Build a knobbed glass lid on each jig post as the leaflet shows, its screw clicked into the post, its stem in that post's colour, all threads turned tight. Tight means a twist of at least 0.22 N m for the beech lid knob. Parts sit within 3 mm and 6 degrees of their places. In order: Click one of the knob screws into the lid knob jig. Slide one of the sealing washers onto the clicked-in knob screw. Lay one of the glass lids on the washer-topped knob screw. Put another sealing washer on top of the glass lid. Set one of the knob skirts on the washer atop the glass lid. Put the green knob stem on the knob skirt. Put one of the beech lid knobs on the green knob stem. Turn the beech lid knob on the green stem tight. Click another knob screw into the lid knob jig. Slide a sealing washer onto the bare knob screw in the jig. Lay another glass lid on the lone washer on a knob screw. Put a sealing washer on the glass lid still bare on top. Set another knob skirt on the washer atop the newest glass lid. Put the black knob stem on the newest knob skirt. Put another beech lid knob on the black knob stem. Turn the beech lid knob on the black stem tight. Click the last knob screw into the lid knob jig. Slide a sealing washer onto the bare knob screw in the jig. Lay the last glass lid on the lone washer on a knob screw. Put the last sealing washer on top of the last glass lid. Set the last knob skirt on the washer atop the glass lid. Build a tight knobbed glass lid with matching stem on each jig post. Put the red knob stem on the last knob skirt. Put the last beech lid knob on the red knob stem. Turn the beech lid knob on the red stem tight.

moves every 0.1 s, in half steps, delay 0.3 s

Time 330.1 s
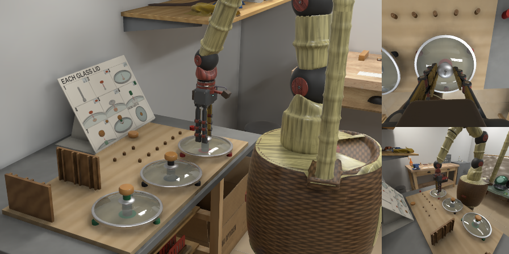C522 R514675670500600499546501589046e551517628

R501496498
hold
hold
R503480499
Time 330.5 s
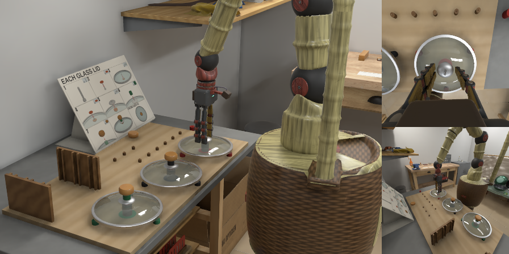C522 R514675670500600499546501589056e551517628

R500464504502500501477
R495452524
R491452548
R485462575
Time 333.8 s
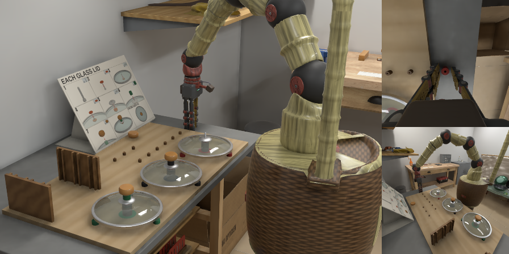C522 R503689729501600499546500589033e541547663

hold
hold
R501496498500500500492
hold
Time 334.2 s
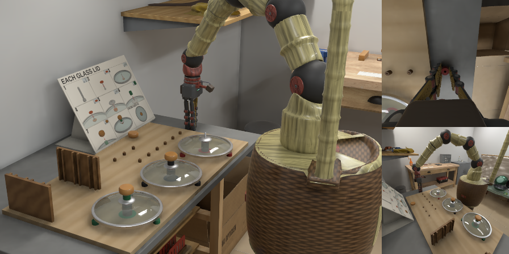C522 R503689729501600499546501589020e541547663

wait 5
R502480494
R502462488
R506444468
R512440445
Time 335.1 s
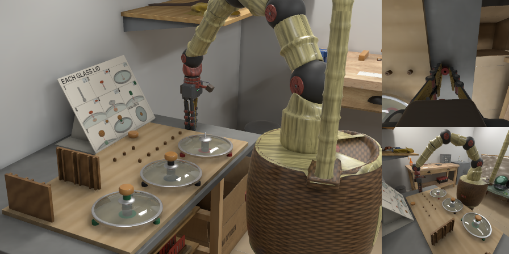C522 R503689729501600499546501589019e541547663

R515440425
R518442411
R520448405
R520452405
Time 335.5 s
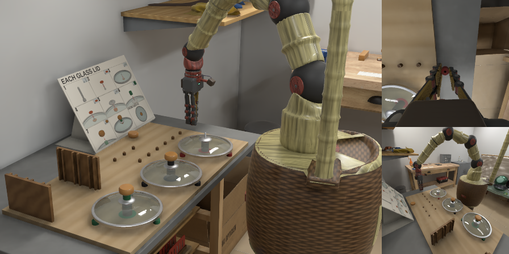C522 R504679724500600500546500589019e544538657

R520458401
R520460401
R521466399
R520470401
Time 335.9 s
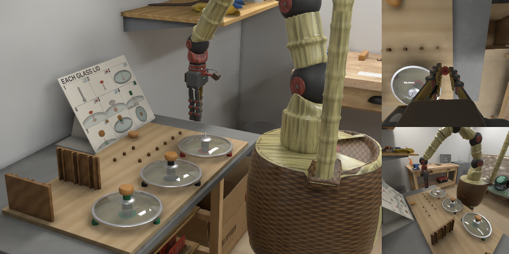C522 R508668702500600500546500589019e550521639

R519478409
R517490419
R513504437
R508516456
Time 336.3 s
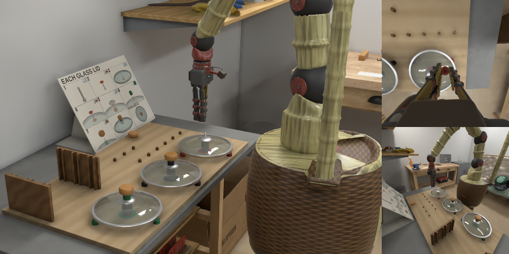C522 R512661682500600500546500589019e555512625

R505520476
R503518493
R503510497
hold
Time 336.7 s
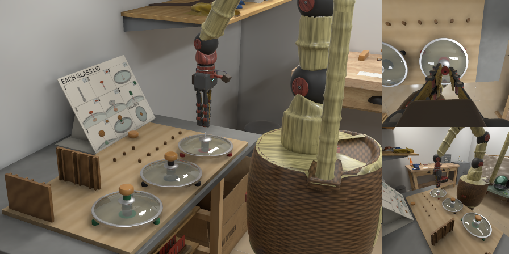C522 R514662671501600500546500589019e556511622

hold
hold
R501502498
R500508500
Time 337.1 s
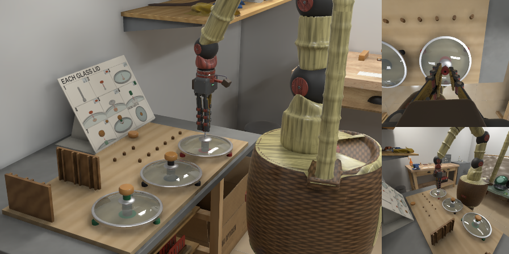C522 R514665670501600499546500589019e555512622

R500510500
R501506498
R503502497
R503498497
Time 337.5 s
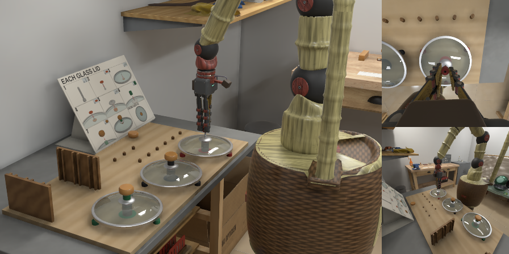C522 R514667670501600499546501589019e554513624

hold
hold
R501508498
R501518498
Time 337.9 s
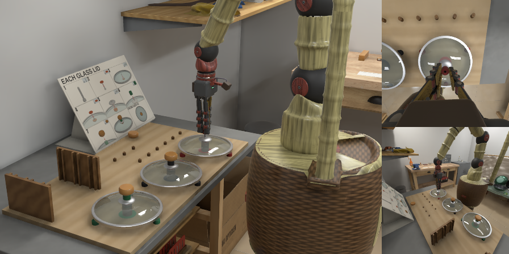C522 R514668670501600499546500589019e554513624

R501520498
R501514498501500503512
hold
R503498497500500500500
